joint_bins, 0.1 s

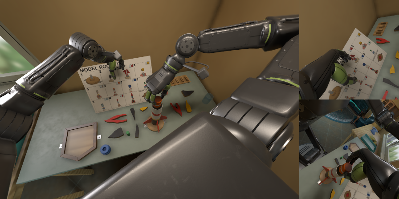R joints -24 104 19 135 125 -51 -54, 280 -217 283, 1 0 -100, 0 100 0, 29, tips 15 25 124, 24 68 125, 6 69 125, -10 43 56, -22 42 50. L joints 80 1 -75 71 65 -65 17, 536 -150 275, -1 0 -100, -62 78 0, 62, tips 15 -8 125, 24 -85 126, 7 -85 126, -10 -40 66, -22 -39 60. Torso joints 478. Base. Camera 82 -42 674, 46 -31 -83, -56 -83 0

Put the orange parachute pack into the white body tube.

128 128 128 128 128 128 128 38 128 128 128 128 128 128 128 128 128 128 128 128 128 128 128 128 128 128 128 128 128 128 165 128 128 128 128 128 128 128 128 128 128 128 128 128 128 128 128 128 128 128
